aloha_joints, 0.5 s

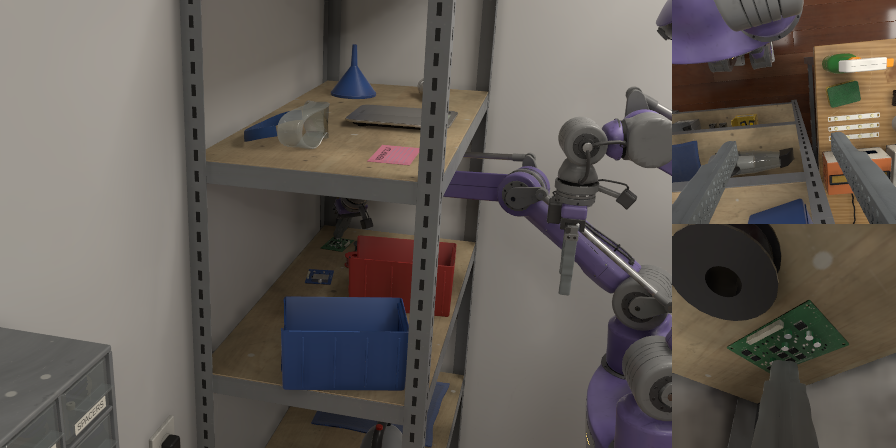R joints 17 52 91 -20 56 41, 730 -480 33, 37 -44 -82, 77 64 0, 0. L joints 9 -41 58 1 84 -9, 151 199 259, 0 0 -100, 0 100 0, 80. Torso joints 316. Camera 205 1534 796, 24 -91 -33, -96 -26 2
[0.158, -0.711, 1.009, 0.015, 1.474, -0.159, 1.00, 0.294, 0.903, 1.583, -0.356, 0.980, 0.713, 0.00, 0.316]

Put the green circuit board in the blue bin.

[0.158, -0.711, 1.009, 0.015, 1.474, -0.159, 1.00, 0.294, 0.910, 1.615, -0.356, 0.980, 0.713, 0.02, 0.316]
